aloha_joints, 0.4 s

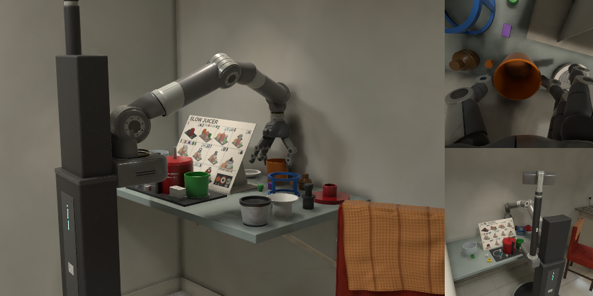R joints 10 60 36 60 -56 81 -109, 767 93 836, 0 0 -100, -32 95 0, 86, tips 0 -59 176, 30 104 172, 0 50 178, -30 104 173. Torso joints 674. Base. Camera -757 -1759 1317, 55 82 -17, 83 -56 -1
[0.170, 1.048, 0.621, 1.052, -0.973, 1.417, -1.898, 0.56, 0.000, -0.059, 0.176, 0.030, 0.104, 0.172, 0.000, 0.050, 0.178, -0.030, 0.104, 0.173, 0.674, 0.000, 0.000, 0.000]

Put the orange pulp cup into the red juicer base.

[0.184, 0.915, 0.622, 1.070, -0.952, 1.532, -1.952, 0.47, 0.000, -0.049, 0.176, 0.030, 0.097, 0.176, 0.000, 0.037, 0.177, -0.030, 0.108, 0.170, 0.674, 0.000, 0.000, 0.000]
